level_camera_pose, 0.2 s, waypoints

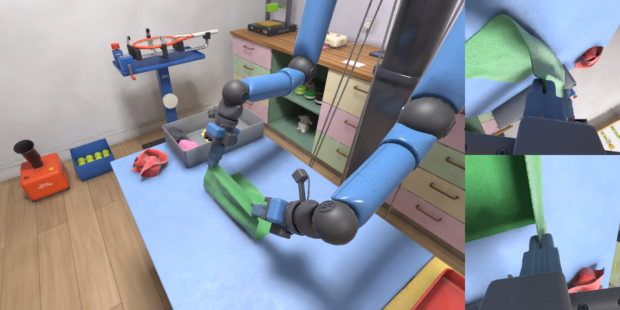R -76 504 611, -34 90 -27, -69 -43 -58, 2. L 49 505 416, -54 58 61, -78 -62 -9, 2. Base. Camera 607, -2 62 79, 100 3 0
R481626403466590473431457442002 L512626354446558561422438491002 B500500500

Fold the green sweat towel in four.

R483628404463588470433453443000 L515628356448560561424435500000
